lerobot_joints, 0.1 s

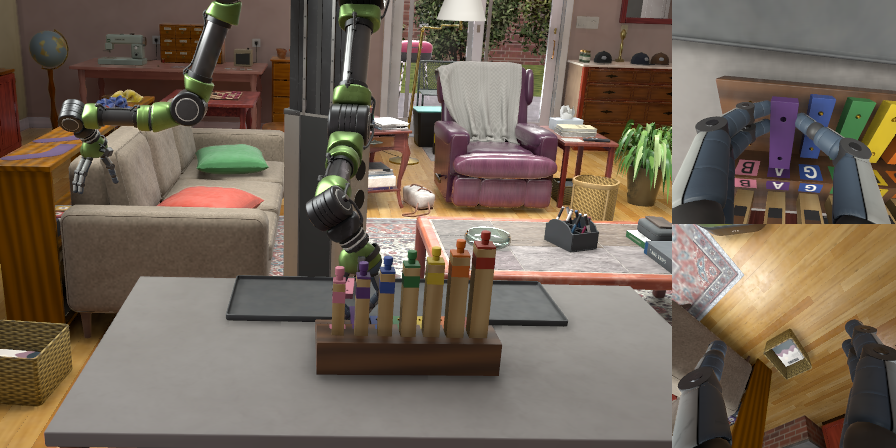R joints 55 12 78 -35 -112 -63, 274 -599 114, 0 0 -100, 100 0 0, 126, tips 0 -75 146, 12 74 147, -12 74 147. L joints 24 25 52 -38 -85 -74, 520 488 64, 2 -1 -100, -55 83 -2, 22, tips 0 19 144, 12 -20 146, -12 -20 146. Torso joints 786. Base. Camera 1790 1198 722, -81 -49 -31, -53 85 3
{"right_j1.pos": 55.2, "right_j2.pos": 12.5, "right_j3.pos": 78.5, "right_j4.pos": -34.7, "right_j5.pos": -112.4, "right_j6.pos": -62.5, "right_grip.pos": 100, "right_thumb_x.pos": 0.0, "right_thumb_y.pos": -74.8, "right_thumb_z.pos": 145.6, "right_index_x.pos": 11.5, "right_index_y.pos": 73.6, "right_index_z.pos": 146.7, "right_middle_x.pos": -11.5, "right_middle_y.pos": 73.6, "right_middle_z.pos": 146.7, "left_j1.pos": 24.1, "left_j2.pos": 25.0, "left_j3.pos": 51.8, "left_j4.pos": -38.3, "left_j5.pos": -84.9, "left_j6.pos": -74.1, "left_grip.pos": 18, "left_thumb_x.pos": 0.0, "left_thumb_y.pos": 19.4, "left_thumb_z.pos": 144.0, "left_index_x.pos": 11.5, "left_index_y.pos": -20.3, "left_index_z.pos": 145.8, "left_middle_x.pos": -11.5, "left_middle_y.pos": -19.8, "left_middle_z.pos": 146.2, "t1.pos": 786.3, "forward.pos": 0.0, "left.pos": 0.0, "turn_left.pos": 0.0}

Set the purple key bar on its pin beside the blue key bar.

{"right_j1.pos": 55.2, "right_j2.pos": 12.5, "right_j3.pos": 78.5, "right_j4.pos": -34.7, "right_j5.pos": -112.4, "right_j6.pos": -62.5, "right_grip.pos": 100, "right_thumb_x.pos": 0.0, "right_thumb_y.pos": -74.8, "right_thumb_z.pos": 145.6, "right_index_x.pos": 11.5, "right_index_y.pos": 73.6, "right_index_z.pos": 146.8, "right_middle_x.pos": -11.5, "right_middle_y.pos": 73.6, "right_middle_z.pos": 146.8, "left_j1.pos": 24.3, "left_j2.pos": 25.7, "left_j3.pos": 48.9, "left_j4.pos": -38.1, "left_j5.pos": -82.8, "left_j6.pos": -73.2, "left_grip.pos": 6, "left_thumb_x.pos": 0.0, "left_thumb_y.pos": 3.4, "left_thumb_z.pos": 137.2, "left_index_x.pos": 11.5, "left_index_y.pos": -6.9, "left_index_z.pos": 141.3, "left_middle_x.pos": -11.5, "left_middle_y.pos": -5.3, "left_middle_z.pos": 140.7, "t1.pos": 786.3, "forward.pos": 0.0, "left.pos": -0.1, "turn_left.pos": 0.0}
